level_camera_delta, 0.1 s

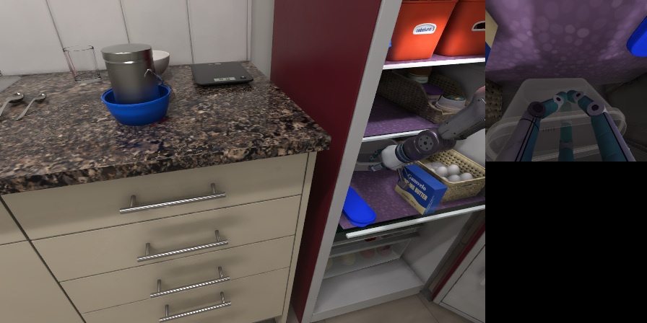R 430 505 719, -22 76 61, -89 -41 19, 3, tips 0 -4 124, 6 4 125, -11 6 124. Camera 1162, 0 56 83, 100 0 0

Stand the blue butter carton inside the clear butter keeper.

R500499496499498499497t500507496i490494494m506496496
